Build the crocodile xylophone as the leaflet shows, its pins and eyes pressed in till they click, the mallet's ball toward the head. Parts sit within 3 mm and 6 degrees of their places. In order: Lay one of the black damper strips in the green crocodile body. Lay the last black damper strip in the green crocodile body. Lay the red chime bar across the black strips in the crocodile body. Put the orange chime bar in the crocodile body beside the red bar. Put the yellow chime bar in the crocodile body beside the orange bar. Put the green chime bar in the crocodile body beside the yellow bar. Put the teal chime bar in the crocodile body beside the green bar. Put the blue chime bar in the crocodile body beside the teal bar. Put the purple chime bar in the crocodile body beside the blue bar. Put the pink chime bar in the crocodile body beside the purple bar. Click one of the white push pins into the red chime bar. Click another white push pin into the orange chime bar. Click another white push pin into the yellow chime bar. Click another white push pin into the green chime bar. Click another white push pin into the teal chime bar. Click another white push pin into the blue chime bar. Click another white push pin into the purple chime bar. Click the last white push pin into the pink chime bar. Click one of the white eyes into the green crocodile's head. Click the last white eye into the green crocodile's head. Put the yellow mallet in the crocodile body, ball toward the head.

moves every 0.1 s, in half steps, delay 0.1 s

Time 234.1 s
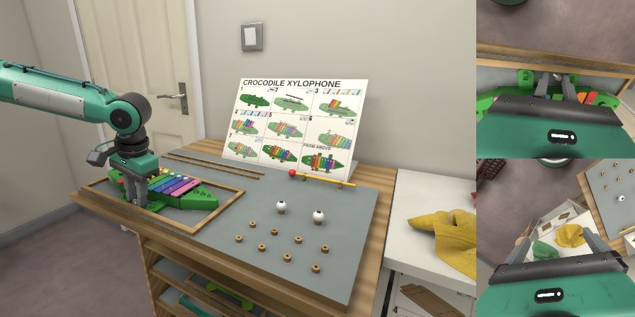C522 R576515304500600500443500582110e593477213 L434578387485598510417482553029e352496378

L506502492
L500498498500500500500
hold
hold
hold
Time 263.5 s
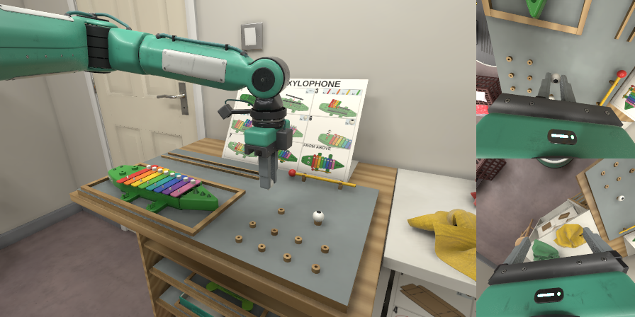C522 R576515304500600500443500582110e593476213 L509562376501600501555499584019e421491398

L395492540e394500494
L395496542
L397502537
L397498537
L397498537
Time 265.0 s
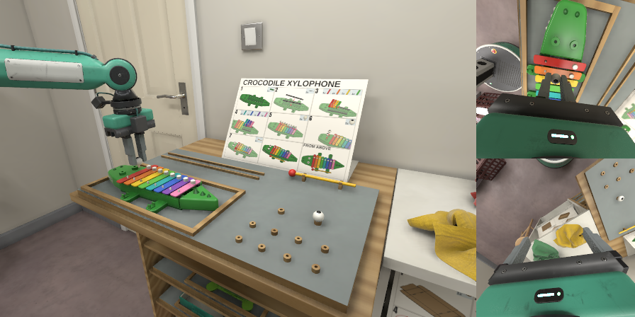C522 R576515304500600500443500582110e593477213 L428561410501600500555499584019e344496371

L435508524500500502500
L458514513
L480512505
hold
hold
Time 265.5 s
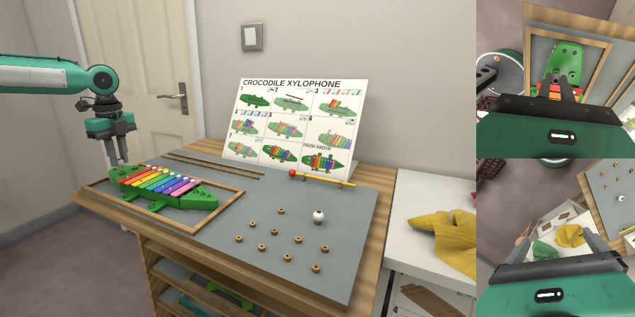C522 R576515304500600500443500582110e593477213 L415564415500600500555500584019e337497363

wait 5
L502498496
L504502496
L504506498
L500508498
L500510498
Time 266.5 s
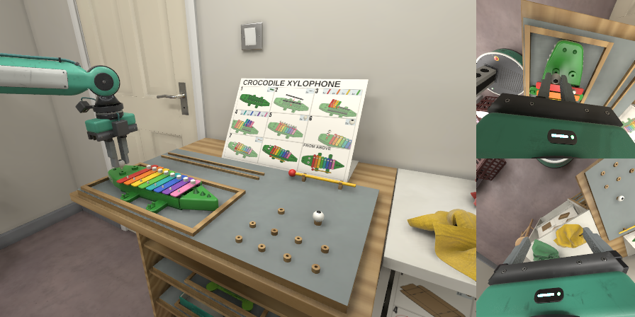C522 R576515304500600500443500582110e593477213 L416565415500600500555500584019e338497364

L500510496
L500508496
L498510496
L498516496
L498520496
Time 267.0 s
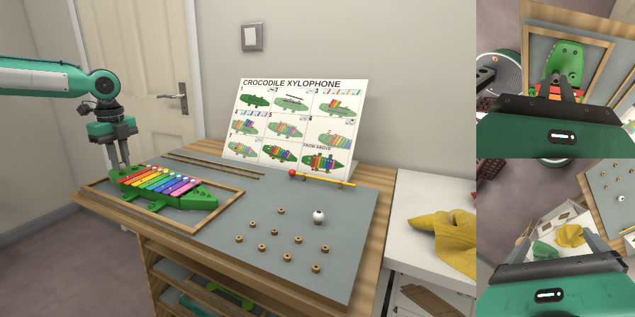C522 R576515304500600500443500582110e593477213 L416566415500600501555499584019e338497364

L496526494
L496528496
L498524498
L500514496
hold
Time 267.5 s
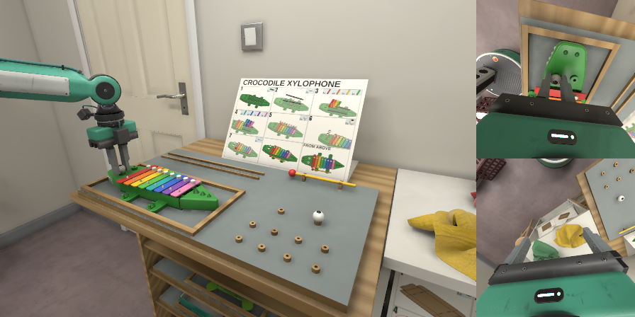C522 R576515304500600500443500582110e593477213 L416569415500600500555500584019e338497364

hold
L500506496
L500498496498500500510
L500498496500500498507
L500492496
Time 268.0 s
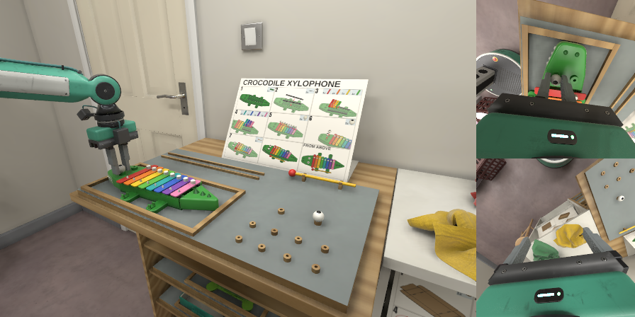C522 R576516304500600500443500582110e593477213 L416570415500600500555500584029e338497364

L500480496500500500500
L506466494500500500506
L530464485
L557470474
L585482463
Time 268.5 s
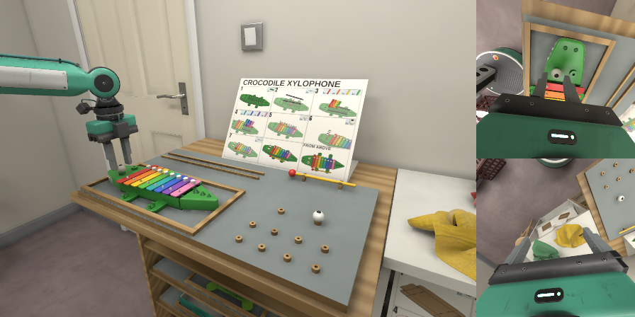C522 R576515304500600500443500582110e593477213 L418564413501600500555499584032e338496364

L599492455
L604498453
L606498452
L606498450
Re500502502 L608496450e592486563
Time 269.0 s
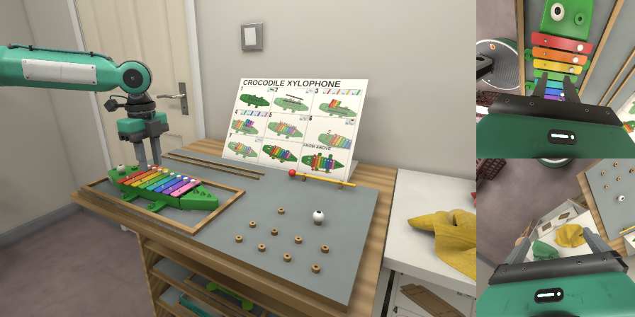C522 R576515304500600500443500582110e593477213 L443562403500600500555499584032e353495378

L606498452
L606496452
L604498453
L606498452
L606498452e617490536
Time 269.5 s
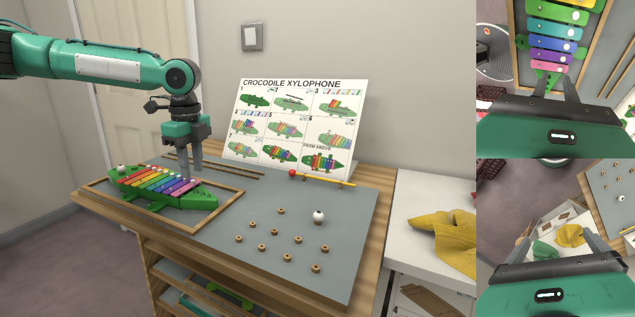C522 R576515304500600500443500582110e593477213 L471562390500600501555499584032e378492392

L606498452e619488528
L606498452e623490520
L606498450
L606494452
L604498453
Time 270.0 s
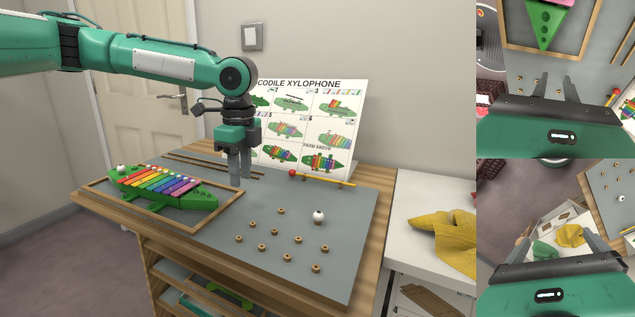C522 R576515304500600500443500582110e593477213 L500562377500600501555499584032e410490398

L606500452e620498490
L605502455
L601510457500500500500
L585522461
L557534472
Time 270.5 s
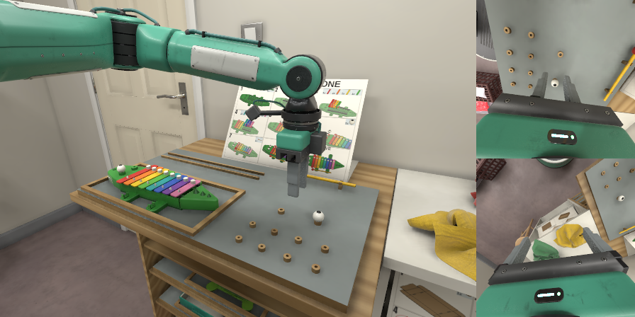C522 R576515304500600500443500582110e593477213 L527563365500600500554500584032e440490395

L526536487
L506524498
hold
hold
hold
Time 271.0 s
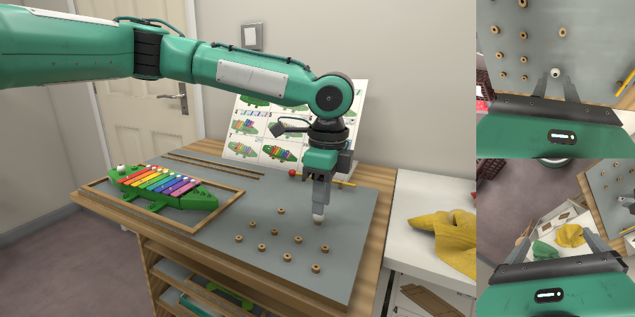C522 R576515304500600500443500582110e593477213 L536570361500600500555500584032e449495392

hold
hold
L496498500
L496500500
hold
hold
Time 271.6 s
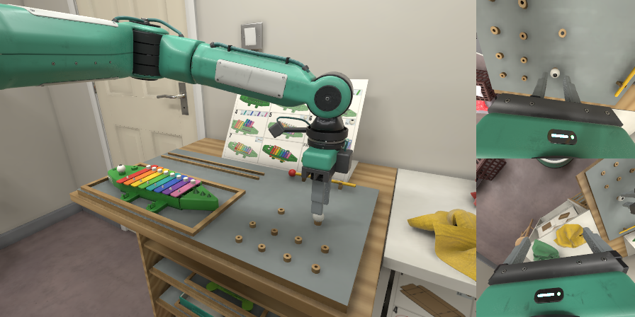C522 R576515304500600500443500582110e593477213 L535570361500600500555500584032e449495392

hold
L498506498
L496516498
L496522498e506506498
L498518500
L500512500
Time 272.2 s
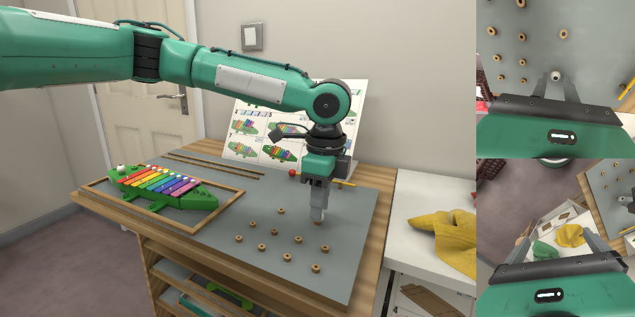C522 R576515304500600500443500582110e593477213 L535573361500600500555500584032e449496392

L498508500
hold
L498500498
L498498498500500500468
hold
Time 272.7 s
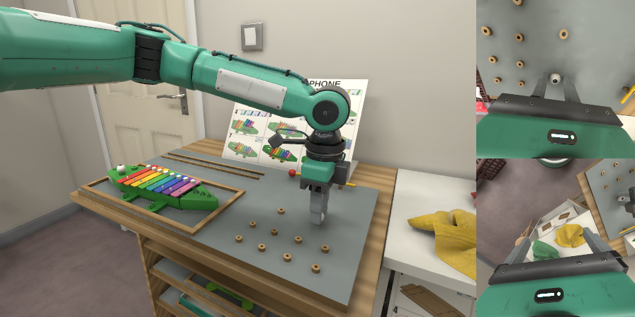C522 R576515304500600500443500582110e593477213 L535576361500600500555500584032e449497392

hold
hold
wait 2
L498482500
L496464500
L484438509
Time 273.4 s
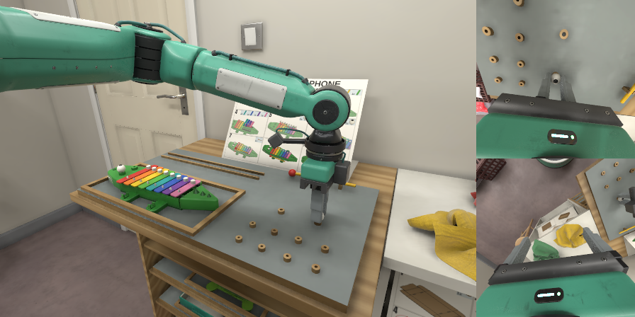C522 R576515304500600500443500582110e593477213 L535574361500600500555500584019e449496392

L464424515
L435432530e435464518
L411454543500500500500
L400474551
L394490554
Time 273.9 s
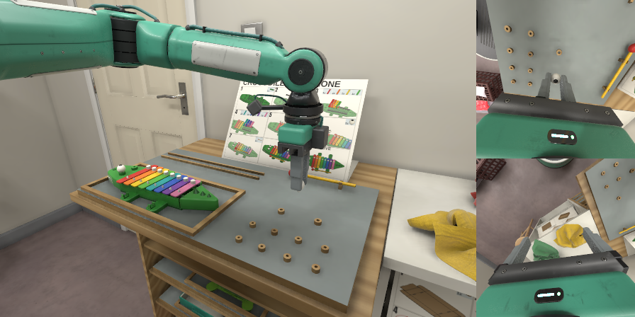C522 R576515304500600500443500582110e593477213 L523559368501600501555499584019e434488396

L394496554e388502508
L394498552e392498500
L394498552e390504494
L394498552e392510488
L396498553e397506481
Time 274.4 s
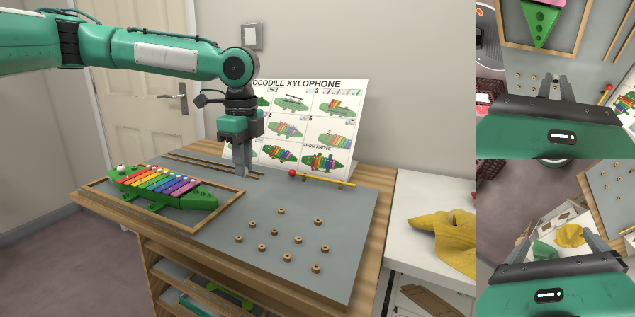C522 R576516304500600500443500582110e593477213 L496558383501600500555499584019e403489398

L396500551e401510475
L396498551e401512469
L396498551e403506463
L396498551
L396498551
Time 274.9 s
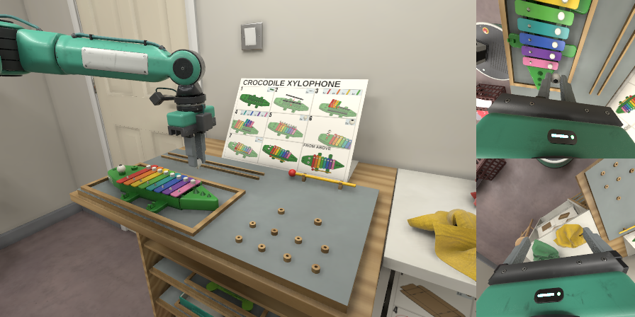C522 R576515304500600500443500582110e593477213 L468558398501600500555499584019e375491391

L396498551
L396498553
L398498553
L398498551
L402502547
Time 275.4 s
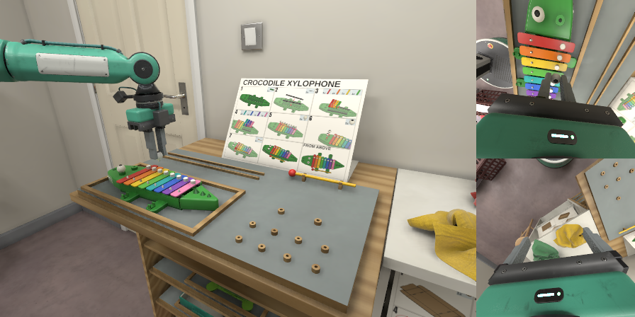C522 R576515304500600500443500582110e593477213 L441558413501600500555500584019e353494378

L411510543
L437522530
L463526517
L486518504
L496506500
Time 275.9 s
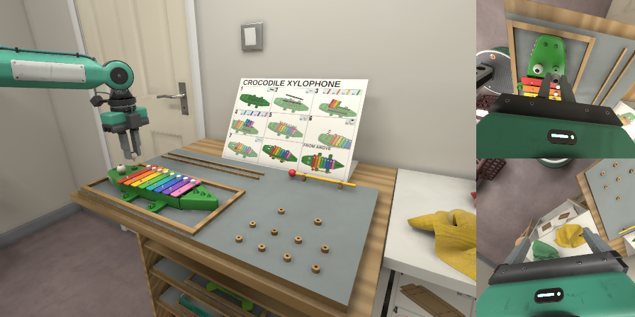C522 R576515304500600500443500582110e593477213 L421563423501600500555500584019e344496370

hold
hold
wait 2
L502494496
hold
L502496496
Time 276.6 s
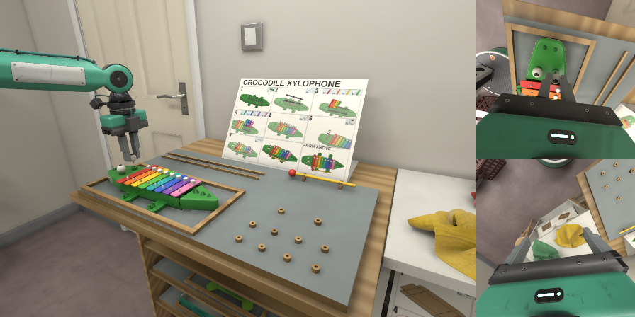C522 R576515304500600500443500582110e593477213 L421564424501600500554500584019e344496370

hold
hold
hold
L500502496
L500504496
L500508496
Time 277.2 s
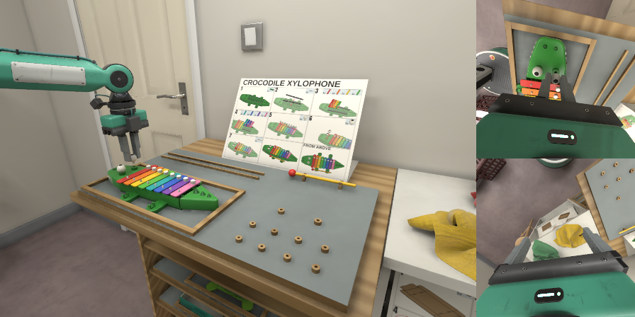C522 R576515304500600500443500582110e593477213 L421564423501600500555500584019e344496370

L500508496
L500510496
L500510498
L498508498
L498512498
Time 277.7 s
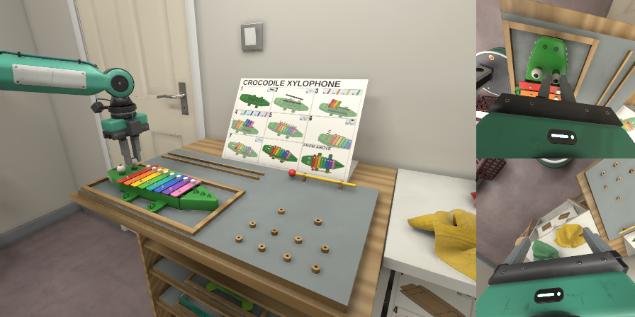C522 R576515304500600500443500582110e593477213 L421566423501600500555500584019e344496371

L498516496
L498522496
L496526496
L496528494
L494526492
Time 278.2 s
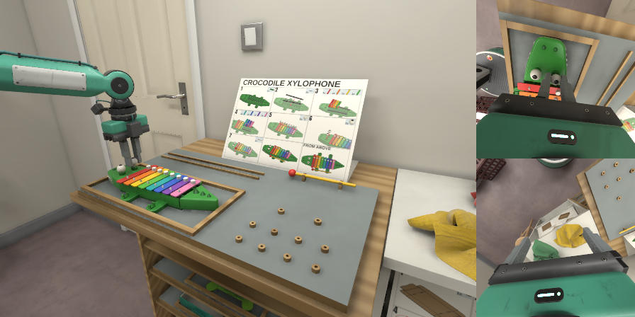C522 R576515304500600500443500582110e593477213 L421568424501600501554498584020e344495371

L494522490
hold
hold
hold
L498512490
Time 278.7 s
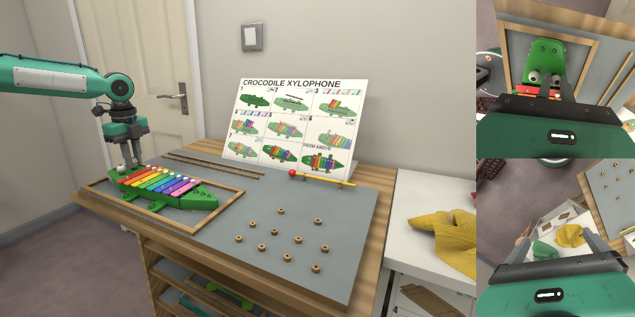C522 R576515304500600500443500582110e593477213 L421569424501600502554498584019e344495371

L498508492
L498504494
L500502494
L498500496
hold
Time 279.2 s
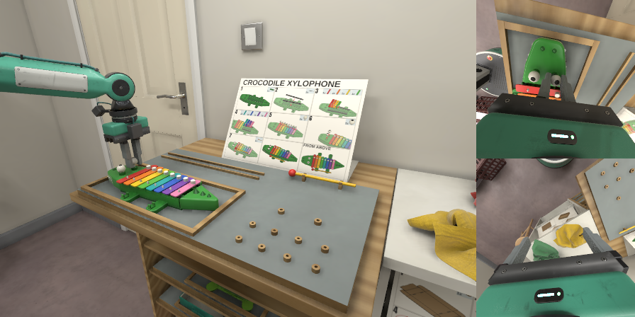C522 R576515304500600500443500582110e593477213 L421569424501600501554499584019e345495371

L498500498
L498500498
L498500498
hold
hold
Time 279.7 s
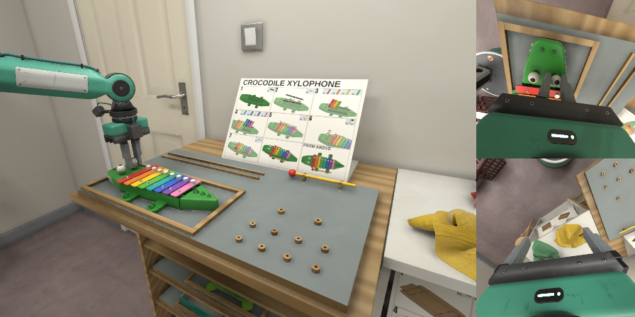C522 R576515304500600500443500582110e593477213 L421569424501600500554499584019e345495371

hold
L500498496500500500509
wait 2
L500498494
L502498494
L502498492
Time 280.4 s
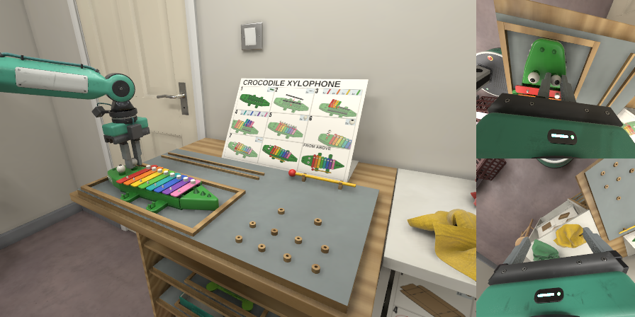C522 R576515304500600500443500582110e593477213 L421569424501600500554499584020e345495371

L504500490
hold
L504500490
L502502492
hold
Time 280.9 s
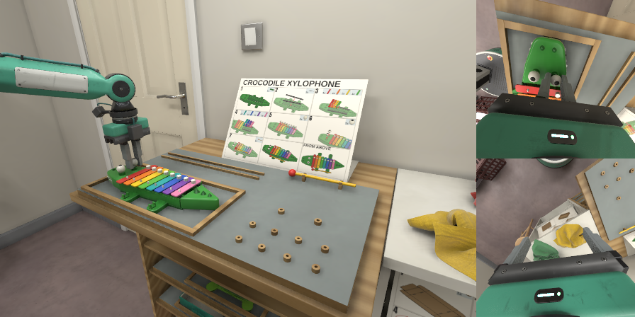C522 R576515304500600500443500582110e593477213 L421569423501600501554499584020e345495371

hold
L500500494500500500510
L500496494500500500508
L498488498
L498478498
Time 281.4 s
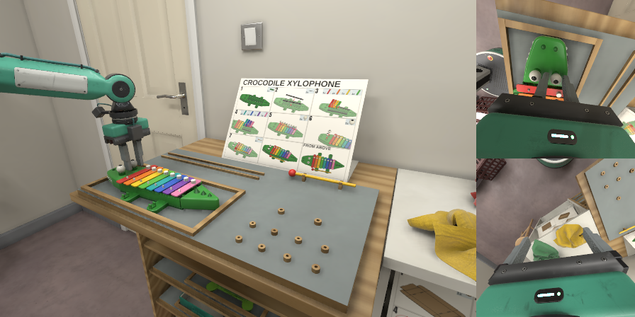C522 R576515304500600500443500582110e593477213 L421569423501600501555499584028e344495371

L498468498
L500464498
L498466498
L498472498500500502500
L498484498e504506502
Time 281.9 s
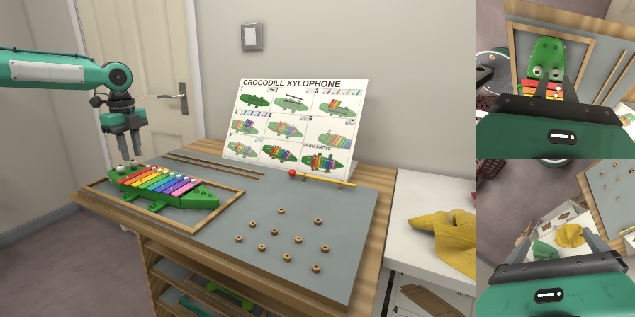C522 R576515304500600500443500582110e593477213 L421562423501600501554499584028e343495370

L502492498500500500500
hold
hold
L498498496500500500472
hold
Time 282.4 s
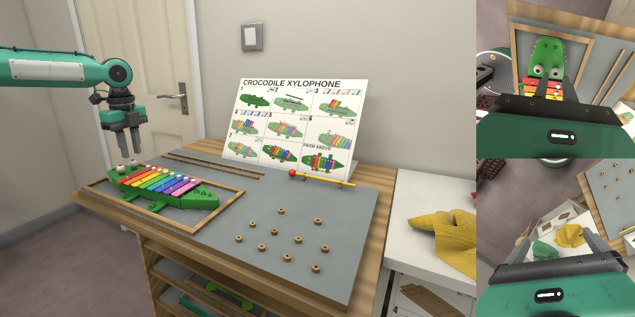C522 R576515304500600500443500582110e592477213 L421561423500600500554500584026e343496370

L500502498
L500504498
L500508498
L500512496
L500514496
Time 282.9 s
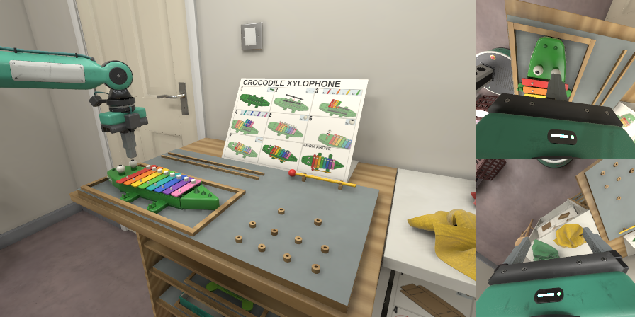C522 R576515304500600500443500582110e593477213 L421562423500600500554500584000e343496370

L498516496
L498516496
L496520496
hold
hold
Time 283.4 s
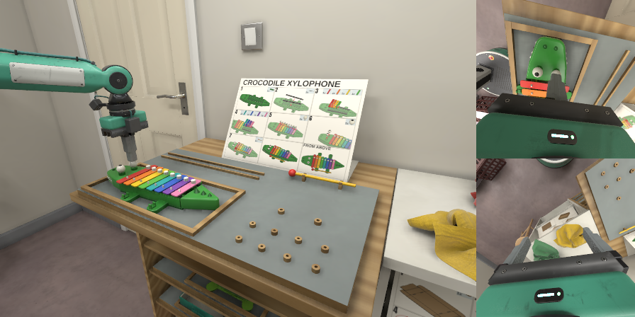C522 R576515304500600500443500582110e593477213 L421564423501600501554499584000e344496370

hold
hold
L496508496
L498498496
L508490494
L522482493500500500519
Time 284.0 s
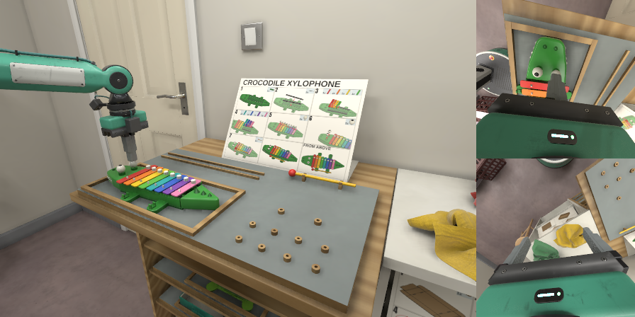C522 R576516304500600500443500582110e592477213 L421564423500600500555499584000e344496370

L554482488
L582490485
L603496483e570488558
L609498482e580486559
Re500498500 L611498482e586484559
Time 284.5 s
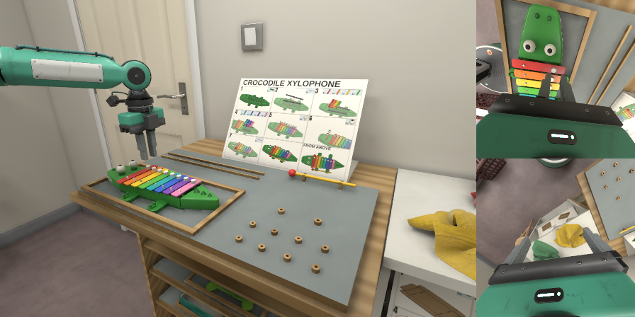C522 R576515304500600500443500582110e593477213 L437562420500600500554500584019e353495378

L609500482e592486555
L613496482
L611498480
L611498482
L613496482
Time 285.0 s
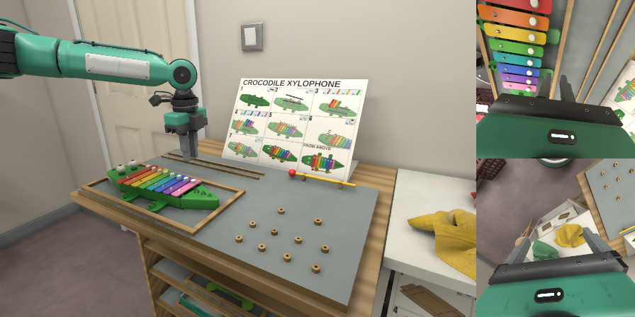C522 R576515304500600500443500582110e593476213 L466562416500600500554500584019e377491392

L611498482500498500500e607490528
L613498482
L613496482
L611498482
L611498482
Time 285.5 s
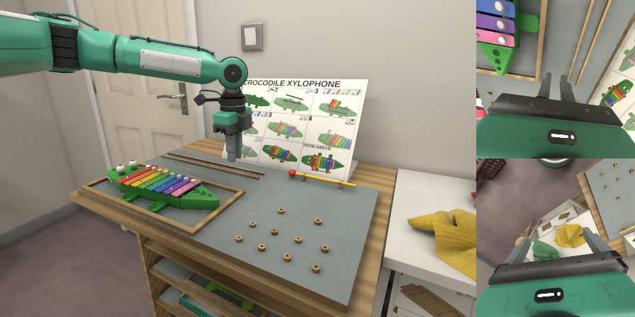C522 R576515304500600500443500582110e593476213 L496562411499600500554500584019e405490398

L609498482e610500496
L613498482e618502490
L614496484e615502482
L611500482e615506474
L610502484
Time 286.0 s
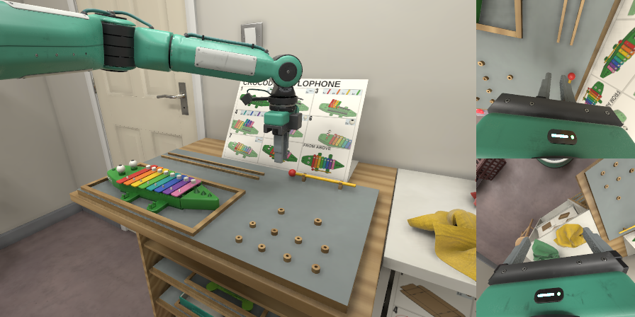C522 R576515304501600500443500582110e593476213 L526562406499600500554501584019e434490396

L604510485
L588524487
L556536490
L526538495
L506524500
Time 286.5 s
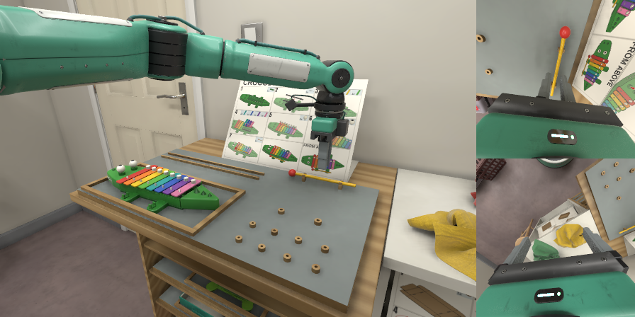C522 R576515304500600500443500582110e592477213 L551567402499600500554501584019e459495388

hold
hold
hold
hold
hold
L496498500
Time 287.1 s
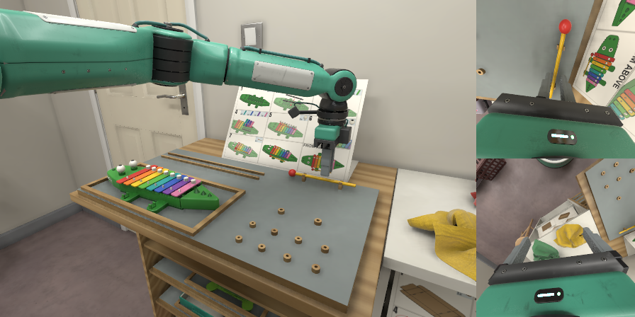C522 R576515304500600500443500582110e592477213 L552570402500600500554500584019e461497387

L494500500
hold
hold
hold
Re502494504 L498506498e508502498
L498516498e512508494
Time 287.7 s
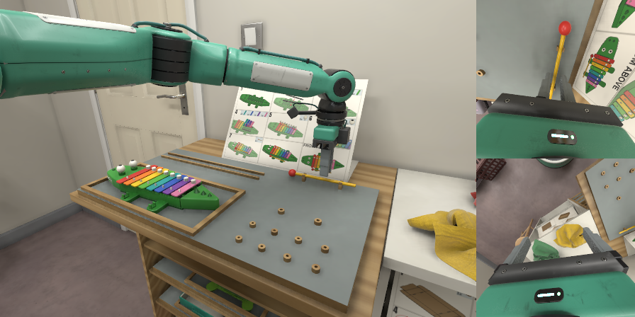C522 R576515304500600500443500582110e592477213 L551571403500600500554500584019e460498387

L498522498e512514494
L498524498e512520494
L500512498e508512494
L498506498e508504494
Le508506496
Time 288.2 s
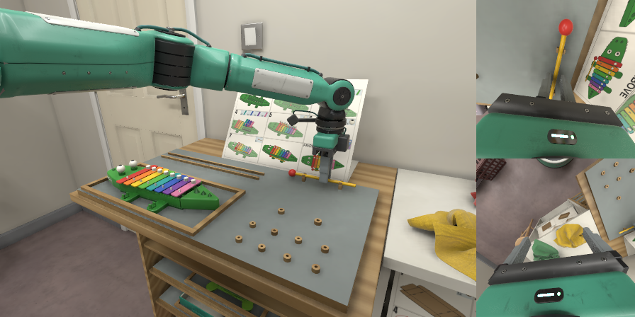C522 R576515304500600500443500582110e592477213 L552576403500600500554500584019e461499387

L498500498
hold
L500496498500500498481
hold
hold
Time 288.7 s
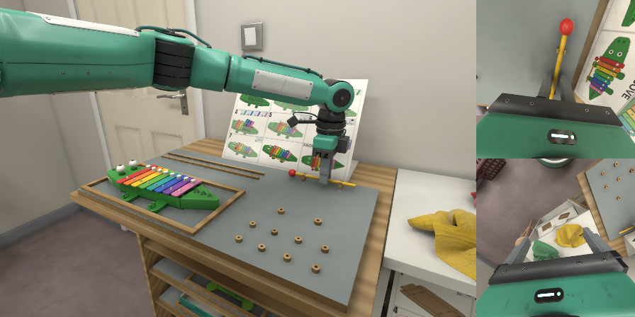C522 R576515304500600500443500582110e592477213 L552576403500600500554500584013e461500387

hold
L498498500
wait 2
L498482500
L494466498
L482446495
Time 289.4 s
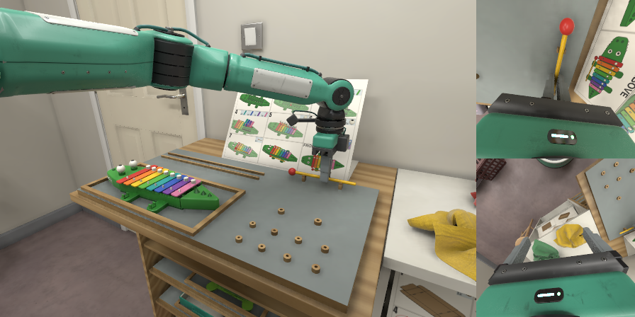C522 R576515304500600500443500582110e592477213 L552574403501600500554500584007e461499387

L462436491
L432444486e435464528
L403462481e411468533
L391482480e401482531
L387496478e399494523
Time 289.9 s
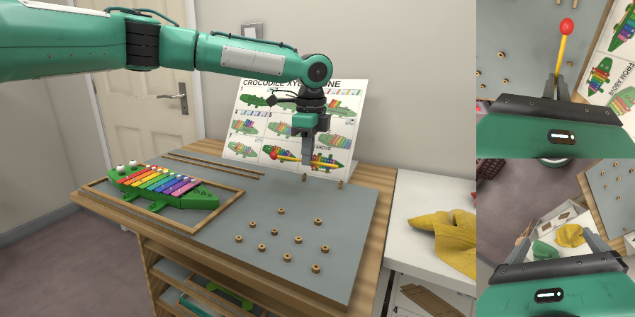C522 R576516304500600500443500582110e593476213 L536562400501600501554499584007e445490393

L387496480e399492519
L385502476e398500511
L389496478e400496507
L387502476
L389496478
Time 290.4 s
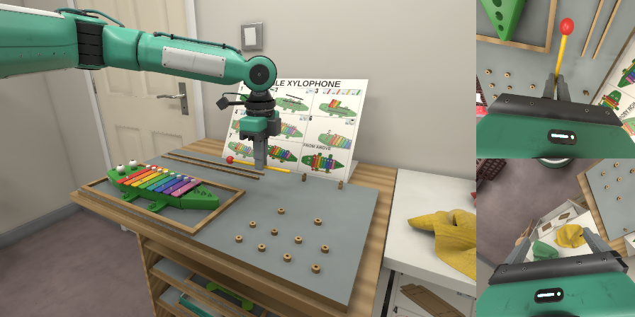C522 R576515304500600500443500582110e593477213 L507562395501600501554499584007e416489398

L387502478
L389498480
L387498478
L387498478
L389498476
